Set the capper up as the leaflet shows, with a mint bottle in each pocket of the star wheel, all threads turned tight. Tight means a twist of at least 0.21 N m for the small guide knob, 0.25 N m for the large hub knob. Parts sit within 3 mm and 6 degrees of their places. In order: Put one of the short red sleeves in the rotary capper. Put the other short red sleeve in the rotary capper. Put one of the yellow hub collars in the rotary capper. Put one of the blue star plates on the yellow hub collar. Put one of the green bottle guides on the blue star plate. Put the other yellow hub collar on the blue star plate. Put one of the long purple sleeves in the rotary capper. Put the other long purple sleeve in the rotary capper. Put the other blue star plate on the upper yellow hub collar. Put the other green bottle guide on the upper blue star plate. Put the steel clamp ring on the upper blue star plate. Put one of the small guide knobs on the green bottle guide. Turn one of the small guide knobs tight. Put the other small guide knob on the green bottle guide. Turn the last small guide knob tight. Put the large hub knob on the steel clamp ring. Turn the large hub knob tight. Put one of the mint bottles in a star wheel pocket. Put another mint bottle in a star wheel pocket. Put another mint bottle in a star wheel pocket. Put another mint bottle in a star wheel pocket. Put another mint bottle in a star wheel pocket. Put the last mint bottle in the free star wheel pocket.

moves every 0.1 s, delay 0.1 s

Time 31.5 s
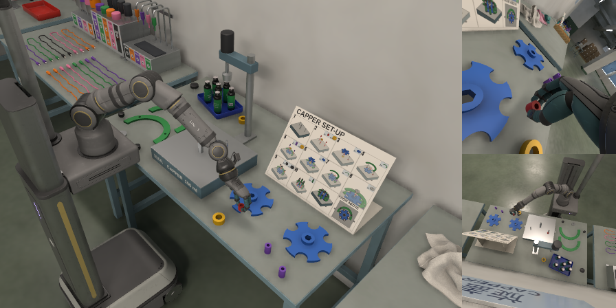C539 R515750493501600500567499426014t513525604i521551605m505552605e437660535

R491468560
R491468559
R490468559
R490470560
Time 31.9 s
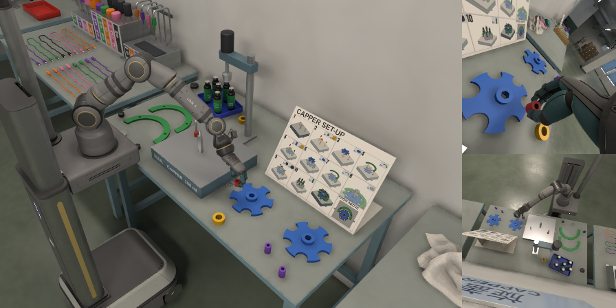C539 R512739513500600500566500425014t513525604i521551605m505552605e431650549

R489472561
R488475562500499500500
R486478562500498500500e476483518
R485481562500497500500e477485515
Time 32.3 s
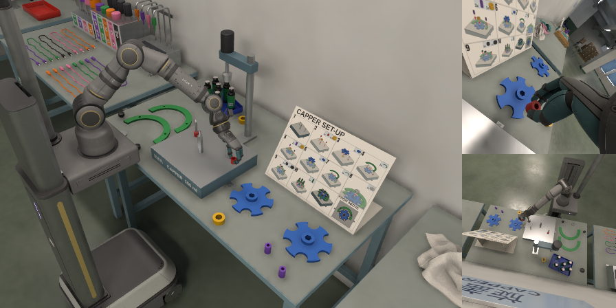C539 R508730533500600500566500425014t513525604i521551605m505552605e423644558

R484483562501497501500e479488514
R485487557500497501500e482492514
R487493549
R491497535
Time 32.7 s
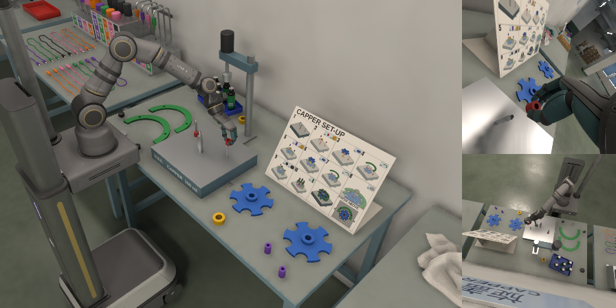C539 R503725552500600500569500427014t513525604i521551605m505552605e415639563

R495500520
hold
hold
hold
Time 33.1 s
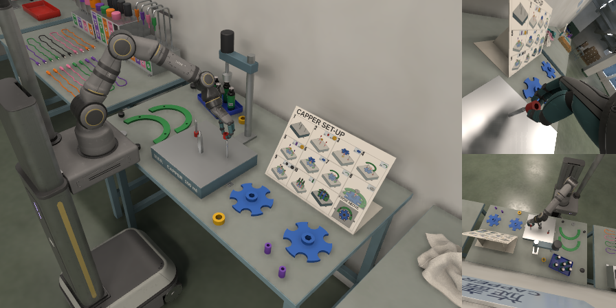C539 R501725559500600500569500428014t513525604i521551605m505552605e413639566

hold
hold
hold
R501500499
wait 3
R502504500499499500500
R503508500498499501500
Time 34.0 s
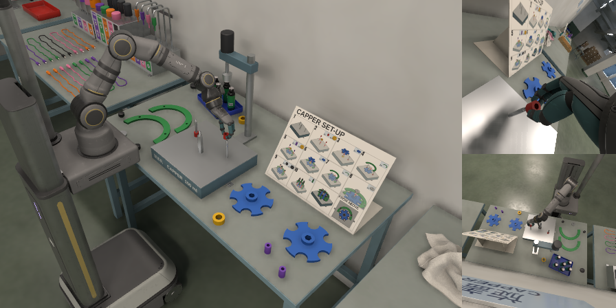C539 R501725559500600500569500428014t513525604i521551605m505552605e413639566

R504513500
R503517500
R501524500
R500531499
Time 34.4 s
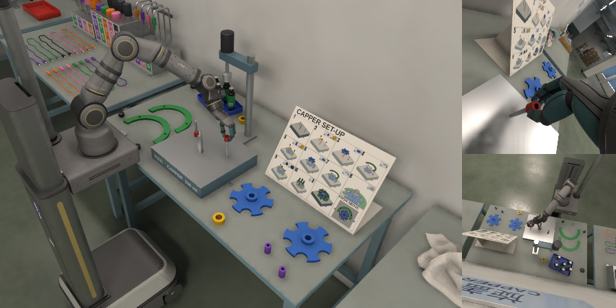C539 R502728559499600498570499428014t513525604i521551605m505552605e415641567

R500537500
R500540500
R500539500
R500534500t502512496i498494498m500494497
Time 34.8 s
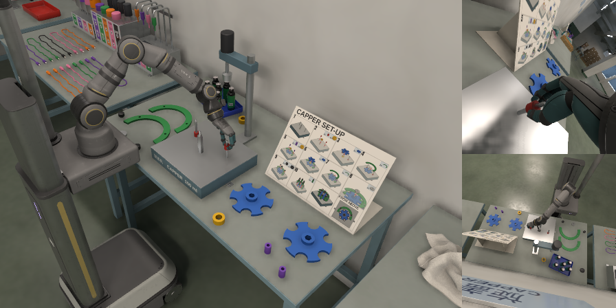C539 R502739559499600498570499428014t513525604i521551605m505552605e419646571

R500523500t501504499i499498499m500498499
R500513500t500499500i500501500m500501500
Rt500499500m500501500
Rt500499500i500502500m500502500
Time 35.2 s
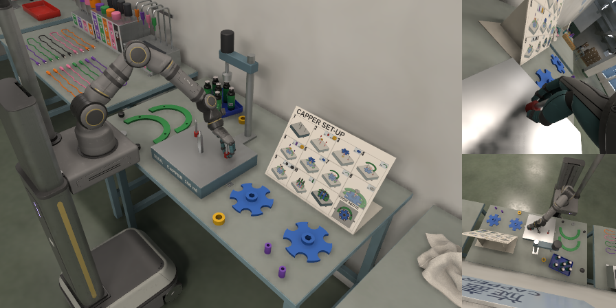C539 R502749559499600498570499428017t513524604i520552605m506553605e423651574

Rt500498500i500502500m500502500
Rt500495500i500506500m500506500
hold
Rt500497500i500504500
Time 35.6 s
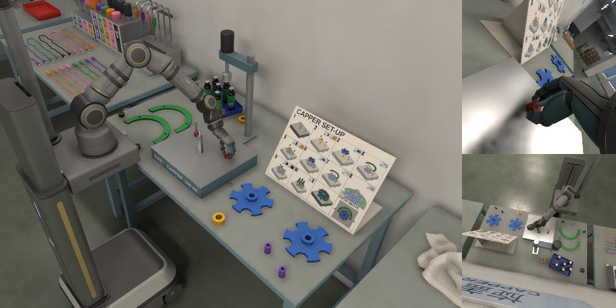C539 R502749559499600498570499428022t513521604i521555605m506556605e423651574

hold
R501493500i499501500
R500483500
R500468500
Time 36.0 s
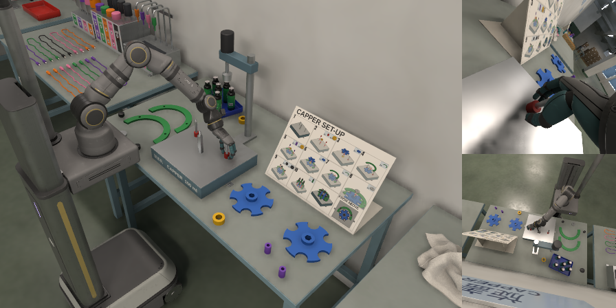C539 R502749559499600498570499428029t513518604i520559605m506560605e423651574

R500455500
R500447501500498500500i500501500m500501500
R500444503501495499500
R499449508502489498500t500499500i500502500m500501500
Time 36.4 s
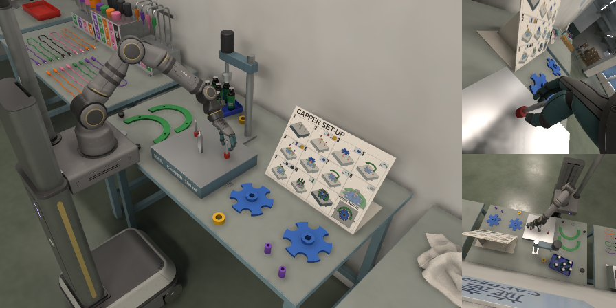C539 R502736559499600498570499428029t513518604i520560605m506560605e418644570

R499458515503483497500m500501500
R499469521504478497500t500498500i500502500m500502500
R499478525504476497500m500501500
R498484526504476498500t500498500m500501500
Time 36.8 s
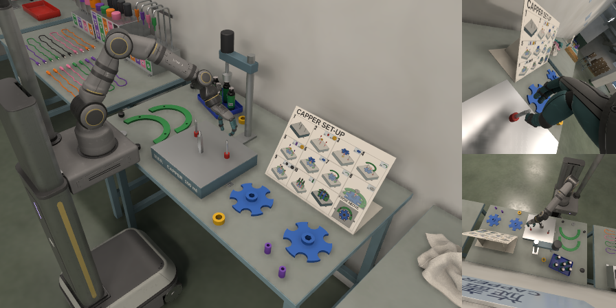C539 R501721563502600501580499441032t513517604i520562605m506562605e410636564

R498489527504476498500i500501500m500501500
R498493528504475499500t500498500i500501500m500502500
R498497530505475499500
R497501531505475499500t500498500i500502500
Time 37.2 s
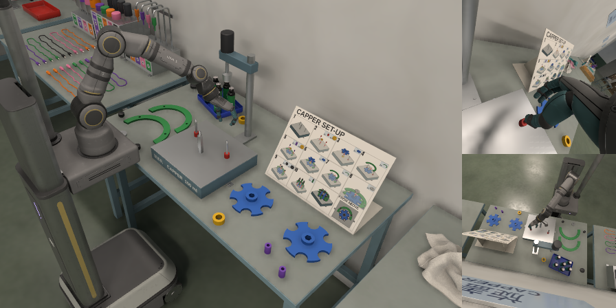C539 R501717572503600506594499465035t513516604i520563605m506563605e407633560

R496504533505476499500m500501500
R495509536505476499500t500498500i500502500m500502500
R495515539506476500500
R495523544507476500500t500497500i500502500m500502500
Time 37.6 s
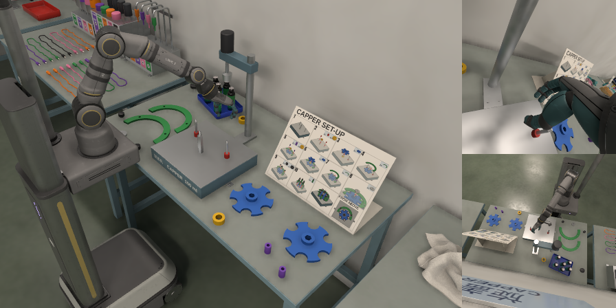C539 R499718583501599512600500492039t512514604i520565605m506565605e407633556

R496531550508478501500
R498538554509481501500t500497500i500503500m500503500
R502543556509485502500
R509544557508490502500t500497500i500503500m500503500
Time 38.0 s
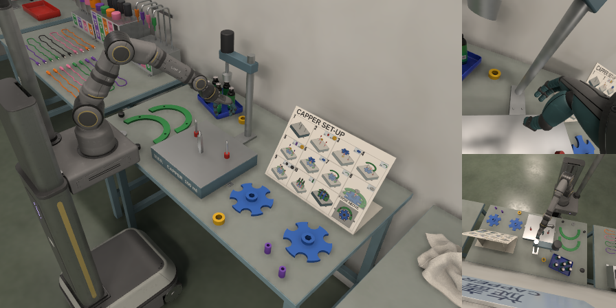C539 R497725596497598518599500515043t512511604i520567605m506567605e416637554

R516543557508494502500
R523541557508498501500t501498500i500503500m500502500
R529538555508501501500
R535536554507503502500t500497500i500503500m500503500
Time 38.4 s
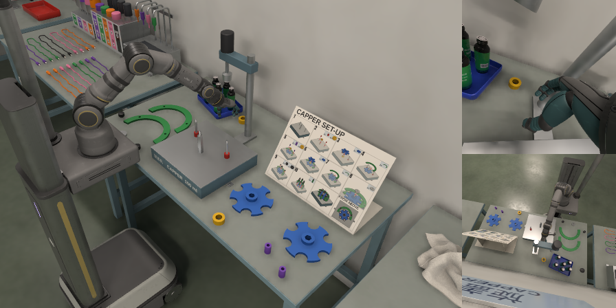C539 R501741618492596528596500527049t512508604i520570605m506570605e428650560

R539533554507504502500t500498500
R538530549507503502500t500497500i500502500m500503500
R533526541508502501500
R524520528507500501500
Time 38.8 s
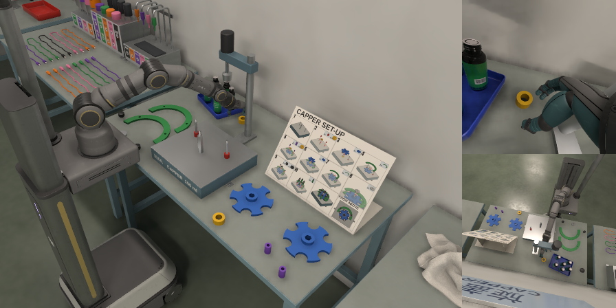C539 R513752636490593536597501524054t513506604i520573605m506573605e437670570

hold
R506505505
hold
hold
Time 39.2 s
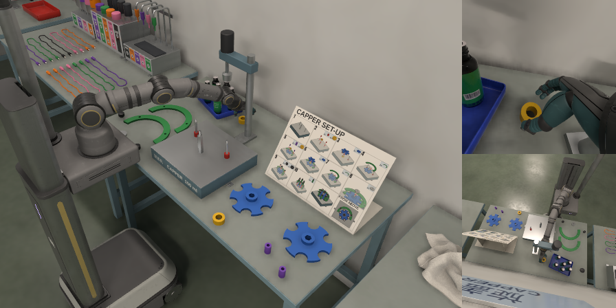C539 R519757643489591541597501524056t513505604i520573605m506574605e439686573

hold
R500506500
R500511500t500502500i500499500m500498500
R500517500
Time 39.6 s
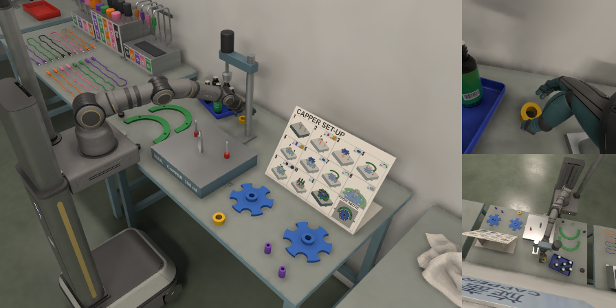C539 R519758643489591541597500524056t513505604i520573605m506574605e439686573

R501518500t500504500i500496500m500497500
R500516500t500506500i500494500m500495500
R500510500m500495500
R500505500t500505500i500495500m500495500
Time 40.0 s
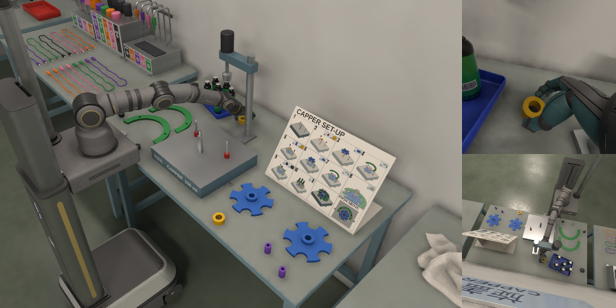C539 R519763643489591541597500524047t513510604i520569605m506570605e439692574

Rt500504500i500495500m500495500
R500500499500501500500t500504500i500495500m500495500
Rt500499500i500500501m500497500
Rt500508499i500497500m499497499
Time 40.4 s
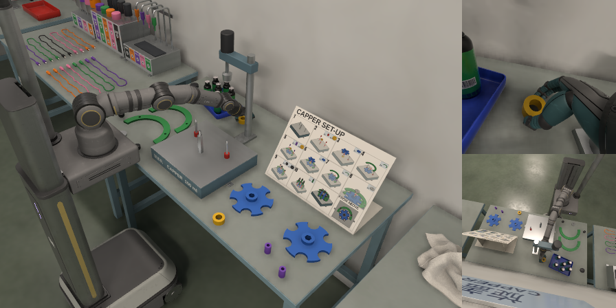C539 R519764643490591541597500524040t513512604i520564605m506565606e439693574

Rt501518497i499493499m499493498
Rt502526494i499488497m499489496
hold
R499494499500498500500t502525493i499487497m500487496
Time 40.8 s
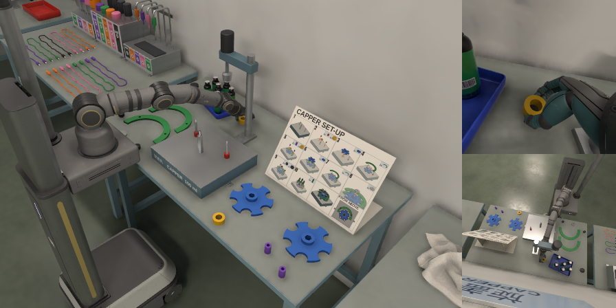C539 R519764643490591541597500523036t513515604i520563605m505564605e439693574

R497485496500494500500t502525494
R490472489500489500500
R480462480500484500500
R471455472500480500500
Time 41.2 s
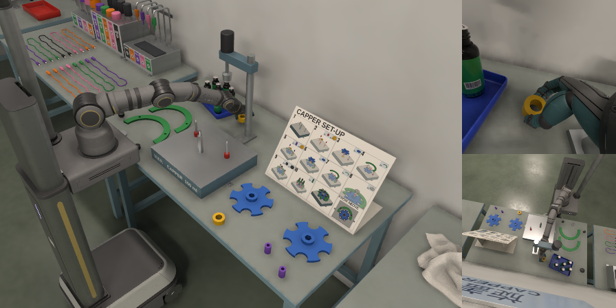C539 R517759641487591540595500530036t513515604i520563605m505564605e440688571

R465452465500479500500e503448437
R464451460500479500500
R466452455500480500500
R469455450500482500500
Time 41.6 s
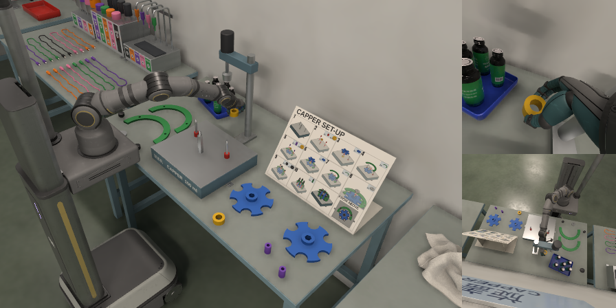C539 R506744630479591536586500550036t513515604i520563605m505564605e442671553

R471460446500485501500
R472464443500488501500
R471468441500491501500
R471471439500494501500
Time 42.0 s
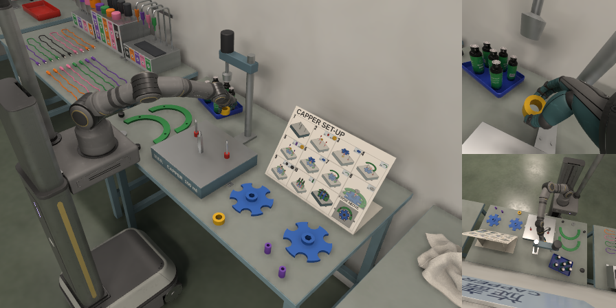C539 R497731612474591532577500564036t513515604i520563605m505564605e437660534

R470473438500496501500
R470475438
R470478437
R470481437
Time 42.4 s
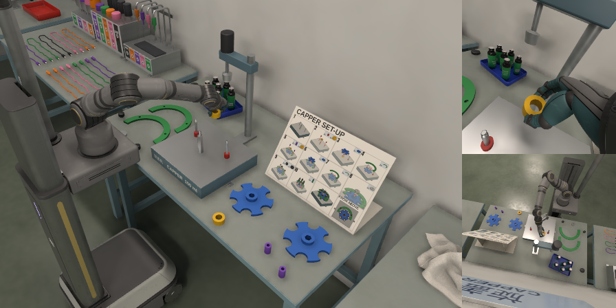C539 R487722592472591531574500567036t513515604i520563605m505564605e425653517

R469485437
R472492443e458498468
R478502455500498501500e470505474
R486507470500497501500e483508481
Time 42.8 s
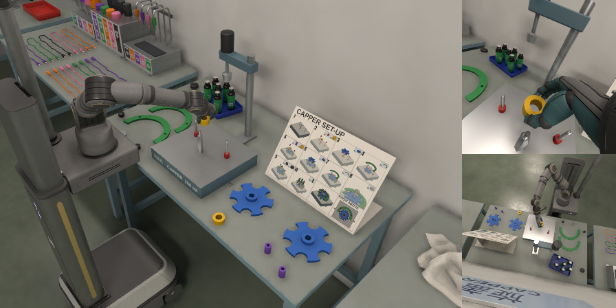C539 R478718572472591531574500567036t513515604i520563605m505564605e410648506

R493507484e493506490
Re498502496
hold
hold
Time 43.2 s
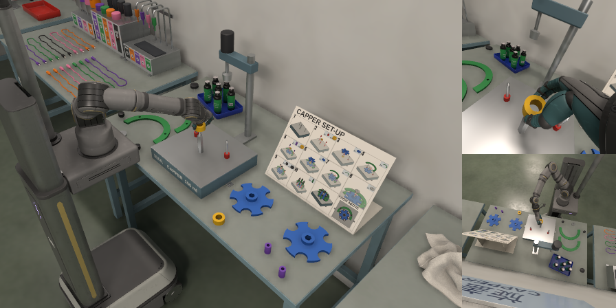C539 R475720566471591531572500569036t513515604i520563605m505564605e406651501

hold
R500504502499500500500
R499508503498499500500
R499515503497499500500
R499519502
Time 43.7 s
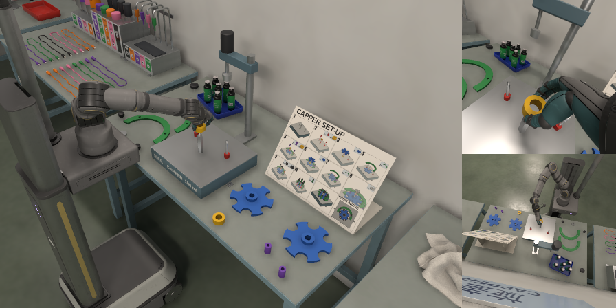C539 R475722566471591529572501569036t513515604i520563605m505564605e406651501

R500520501
R500519501
R500518501
R500520500
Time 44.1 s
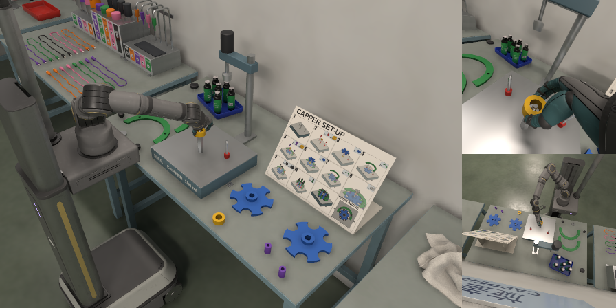C539 R475728567470591528572502570036t513515604i520563605m505564605e409652501

R500525500
R501531500t501525493i498488498m500488497
R501535501
R501537501
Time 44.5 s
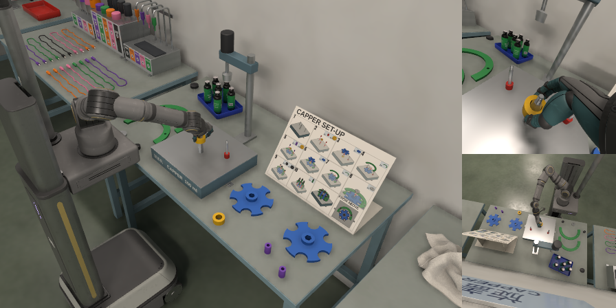C539 R475737566470591528572502570036t513515604i520563605m505564605e412656500

R500534501
R500530500t501519496i499490499m500490498
R500520500t500506499i500497499m500497499
R500511500t500499500i500501500m500501500
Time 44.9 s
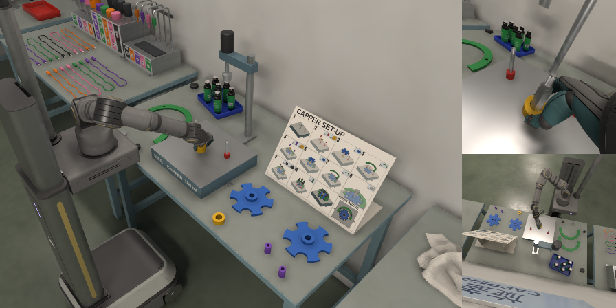C539 R475748567470591528572502570037t512515604i520564606m505565605e416662499

Rt500499500i500501500m500501500
R501501500t500499500i500502500m500502500
Rt500498500i500502500m500502500
Rt500494500i500506500m500506500
R500500501m500506500
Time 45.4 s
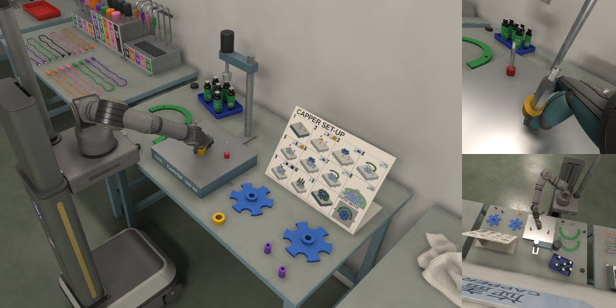C539 R475749566470591528572502570043t512512604i520566605m505567605e417664499

Rt501496500m500506500
Rt501499500m500504500
R500495501m500503500
R500487500
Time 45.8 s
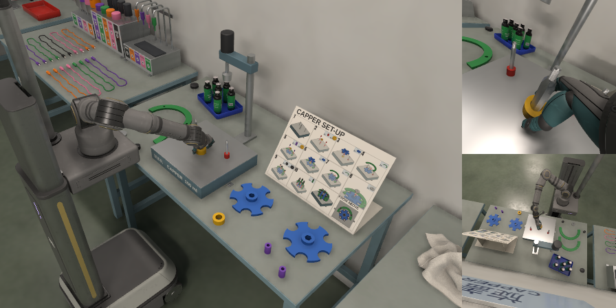C539 R475749567471591528572502570052t513507604i520571606m506573605e417663499

R501473500m500499500
R500460500m500497500
R500451501
R500446501m500498500
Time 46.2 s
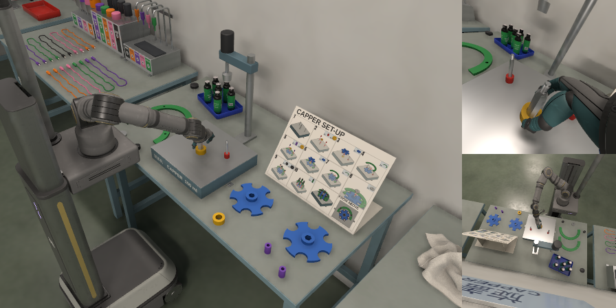C539 R475741566471592528572502569052t513507604i520571606m506573605e414659499

R507452494499502499500
R520464481496505496500
R532480467493509493500t500499500i500501500m500501500
R541493458491511492500
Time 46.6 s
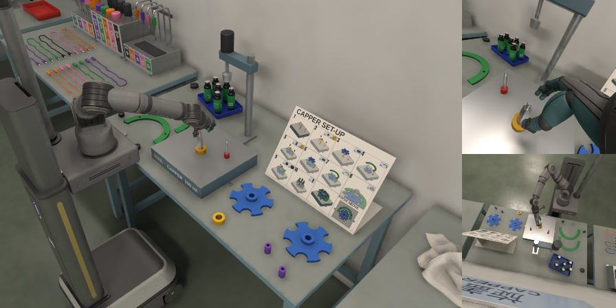C539 R478726563474593526574502567051t513507604i520571606m506572605e408651502

R545501455490511491500i500502500
R547506454488510491500t500499500
R548506454488510491500t500499500m500501500
R548506453489510492500e517511503
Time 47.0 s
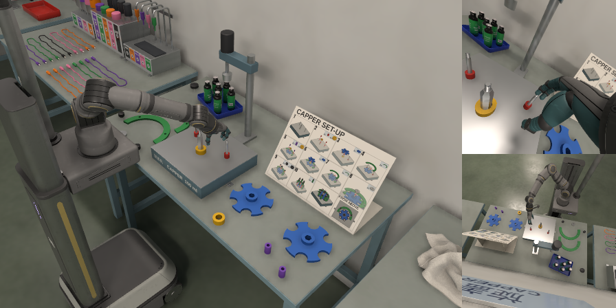C539 R493726548486597518582501558054t513506604i520573606m506572605e410650504

R548506452491510494500t500499500
R547508452492509495500t500499500
R546514453493508496500i500501500m500501500
R544521455494508496500t500499500
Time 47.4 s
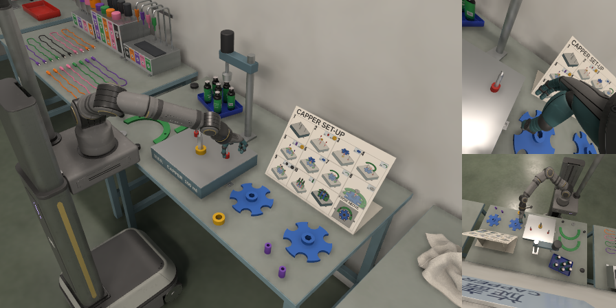C539 R509728532494599509587501548055t513506604i520573606m506573605e416655505

R540532459494507497500
R535543465495506497500
R527551473495504497500
R518554482496502498500
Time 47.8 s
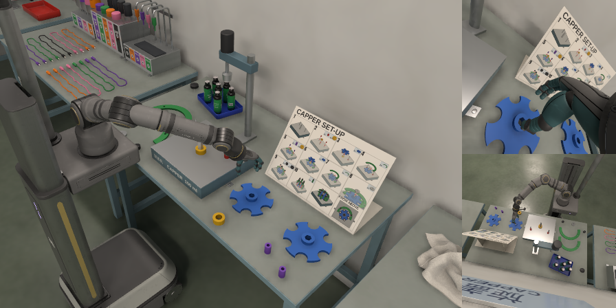C539 R522739519498600504591500542056t513505604i520574606m506574605e425666505

R510549490497501498500
R505540496
R502526499
R501514500
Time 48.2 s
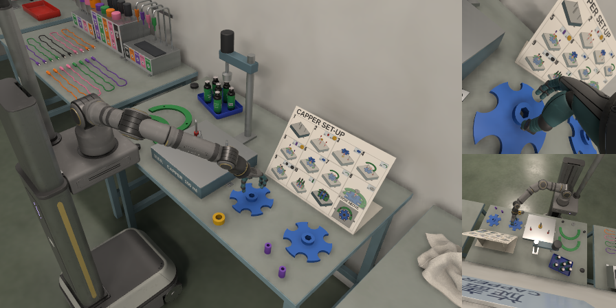C539 R526754515500600501591500541056t513505604i520574606m506574605e431677506

R500505501499500500500
hold
hold
hold
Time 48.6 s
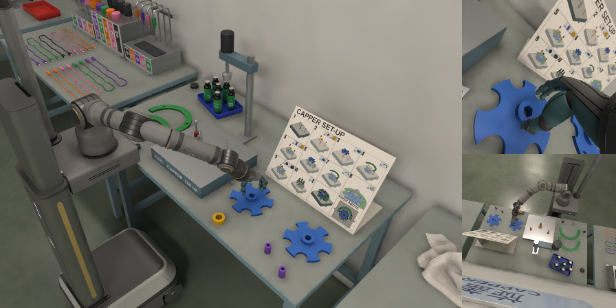C539 R526756515500600500591500540056t513505604i520574606m506574605e431679506

hold
hold
hold
R500499501
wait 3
R500505499
R499510498t500501500i500498500m500498500
R499515498t500504500i500499500
R499516499t500502500
